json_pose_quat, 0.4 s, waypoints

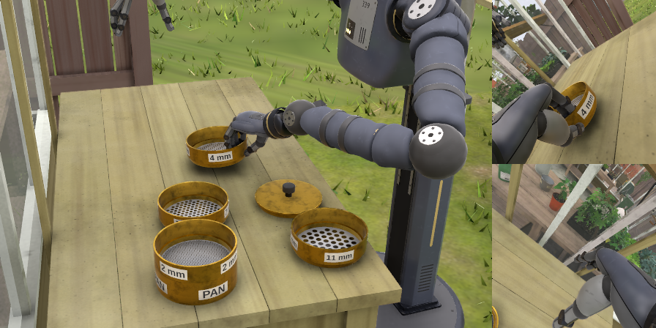R 604 -108 311, 0 0 -100, 100 0 0, 96, tips 15 -12 123, 21 106 124, 4 106 125, -13 107 122, -28 104 102. L 419 50 56, 20 -36 -91, -44 80 -41, 2, tips 16 -35 124, 21 -54 125, 4 -51 123, -13 -48 121, -28 -57 109. Base. Camera 815 1302 708, -27 -84 -47, -95 31 0
{"right": {"position": [0.604, -0.108, 0.311], "rotation": [0.001, -0.707, -0.707, 0.000], "gripper": 0.096, "thumb": [0.015, -0.012, 0.123], "index": [0.021, 0.106, 0.124], "middle": [0.004, 0.106, 0.125], "ring": [-0.013, 0.107, 0.122], "little": [-0.028, 0.104, 0.102]}, "left": {"position": [0.419, 0.050, 0.056], "rotation": [0.051, -0.245, 0.946, -0.205], "gripper": 0.002, "thumb": [0.016, -0.035, 0.124], "index": [0.021, -0.054, 0.125], "middle": [0.004, -0.051, 0.123], "ring": [-0.013, -0.048, 0.121], "little": [-0.028, -0.057, 0.109]}, "base": [0.000, 0.000, 0.000]}

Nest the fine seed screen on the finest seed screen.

{"left": {"position": [0.466, 0.172, 0.122], "rotation": [0.079, -0.412, 0.889, -0.185], "gripper": 0.000, "thumb": [0.015, -0.049, 0.119], "index": [0.021, -0.045, 0.122], "middle": [0.004, -0.052, 0.123], "ring": [-0.012, -0.047, 0.120], "little": [-0.028, -0.055, 0.109]}}
